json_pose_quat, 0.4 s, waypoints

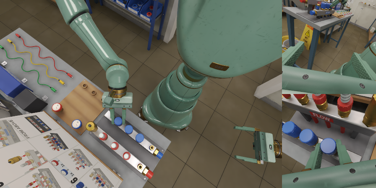R 383 -299 84, 66 18 -73, 26 -97 0, 32. L 325 215 54, 7 -97 -21, -99 -8 6, 110. Base. Camera 485 -210 673, -38 -5 -92, -26 96 6
{"right": {"position": [0.383, -0.299, 0.084], "rotation": [0.048, -0.922, -0.120, -0.365], "gripper": 0.032}, "left": {"position": [0.325, 0.215, 0.054], "rotation": [0.442, 0.585, -0.514, 0.445], "gripper": 0.110}, "base": [0.000, 0.000, 0.000]}

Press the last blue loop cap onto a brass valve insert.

{"right": {"position": [0.382, -0.300, 0.087], "rotation": [0.046, -0.923, -0.120, -0.363], "gripper": 0.000}, "left": {"position": [0.326, 0.215, 0.054], "rotation": [0.442, 0.586, -0.514, 0.444]}}
